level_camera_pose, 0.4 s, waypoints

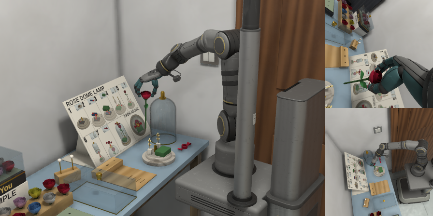R -76 578 1698, -17 95 26, -98 -15 -12, 38, tips 13 14 105, 20 64 106, 6 65 105. Base. Camera 867, -1 35 94, 100 2 0
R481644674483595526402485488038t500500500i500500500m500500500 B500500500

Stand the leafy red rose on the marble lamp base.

R488658678497595531403489523023t501509499i499495500m500495499
